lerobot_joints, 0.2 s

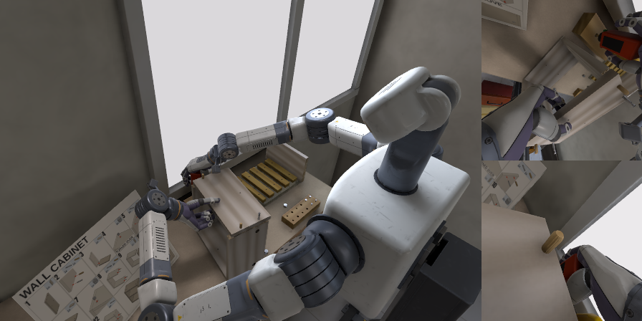R joints 76 15 -97 64 67 -36 24, 681 21 156, 4 5 -100, 80 60 6, 57, tips 15 12 125, 21 83 125, 4 84 125, -12 84 121, -28 86 109. L joints 36 39 -38 92 103 -85 105, 482 93 252, -30 -95 0, -1 1 100, 27, tips 15 -26 125, 23 -67 125, 7 -68 126, -10 -40 66, -21 -39 59. Torso joints 919. Base. Camera -71 545 1031, 54 -55 -64, -69 -73 4
{"right_j1.pos": 75.8, "right_j2.pos": 14.5, "right_j3.pos": -97.4, "right_j4.pos": 64.2, "right_j5.pos": 67.0, "right_j6.pos": -35.6, "right_j7.pos": 24.0, "right_grip.pos": 59, "right_thumb_x.pos": 15.2, "right_thumb_y.pos": 11.6, "right_thumb_z.pos": 124.6, "right_index_x.pos": 20.9, "right_index_y.pos": 83.3, "right_index_z.pos": 125.4, "right_middle_x.pos": 4.1, "right_middle_y.pos": 83.5, "right_middle_z.pos": 125.2, "right_ring_x.pos": -12.5, "right_ring_y.pos": 83.9, "right_ring_z.pos": 121.5, "right_little_x.pos": -27.7, "right_little_y.pos": 85.9, "right_little_z.pos": 109.4, "left_j1.pos": 36.3, "left_j2.pos": 39.3, "left_j3.pos": -37.7, "left_j4.pos": 92.3, "left_j5.pos": 102.5, "left_j6.pos": -85.3, "left_j7.pos": 105.4, "left_grip.pos": 28, "left_thumb_x.pos": 14.9, "left_thumb_y.pos": -25.8, "left_thumb_z.pos": 124.7, "left_index_x.pos": 23.3, "left_index_y.pos": -67.2, "left_index_z.pos": 125.3, "left_middle_x.pos": 6.5, "left_middle_y.pos": -67.6, "left_middle_z.pos": 125.7, "left_ring_x.pos": -9.7, "left_ring_y.pos": -40.5, "left_ring_z.pos": 66.1, "left_little_x.pos": -21.4, "left_little_y.pos": -39.4, "left_little_z.pos": 59.3, "t1.pos": 918.5, "forward.pos": 0.0, "left.pos": 0.0, "turn_left.pos": 0.0}

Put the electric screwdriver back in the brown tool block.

{"right_j1.pos": 77.8, "right_j2.pos": 15.6, "right_j3.pos": -96.5, "right_j4.pos": 66.8, "right_j5.pos": 67.6, "right_j6.pos": -38.2, "right_j7.pos": 24.6, "right_grip.pos": 59, "right_thumb_x.pos": 15.5, "right_thumb_y.pos": 11.8, "right_thumb_z.pos": 124.6, "right_index_x.pos": 20.9, "right_index_y.pos": 84.0, "right_index_z.pos": 125.9, "right_middle_x.pos": 4.1, "right_middle_y.pos": 84.3, "right_middle_z.pos": 125.2, "right_ring_x.pos": -12.5, "right_ring_y.pos": 84.3, "right_ring_z.pos": 121.4, "right_little_x.pos": -27.7, "right_little_y.pos": 85.9, "right_little_z.pos": 109.4, "left_j1.pos": 36.2, "left_j2.pos": 39.4, "left_j3.pos": -37.7, "left_j4.pos": 92.4, "left_j5.pos": 102.5, "left_j6.pos": -85.3, "left_j7.pos": 105.4, "left_grip.pos": 28, "left_thumb_x.pos": 15.0, "left_thumb_y.pos": -25.9, "left_thumb_z.pos": 124.7, "left_index_x.pos": 23.4, "left_index_y.pos": -68.2, "left_index_z.pos": 125.5, "left_middle_x.pos": 6.5, "left_middle_y.pos": -67.9, "left_middle_z.pos": 125.8, "left_ring_x.pos": -9.8, "left_ring_y.pos": -40.2, "left_ring_z.pos": 65.7, "left_little_x.pos": -21.2, "left_little_y.pos": -39.4, "left_little_z.pos": 59.5, "t1.pos": 918.6, "forward.pos": 0.0, "left.pos": 0.2, "turn_left.pos": 0.0}
